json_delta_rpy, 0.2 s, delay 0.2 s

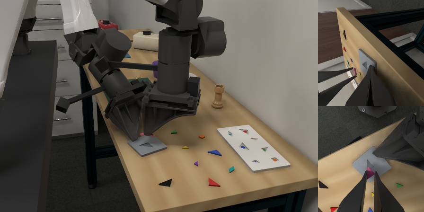R 354 -179 842, -1 -1 -100, 43 90 -1, 13. L 326 -155 813, 46 -70 -55, -26 49 -84, 0. Camera 229 -778 1185, 21 88 -43, 97 -22 3

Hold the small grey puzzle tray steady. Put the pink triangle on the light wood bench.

{"right": {"position": {"x": 16.7, "y": 5.7, "z": 23.9}, "rotation": {"roll": 0.2, "pitch": -0.7, "yaw": -0.6}, "grip": 0.16}, "left": {"grip": 0.01}}
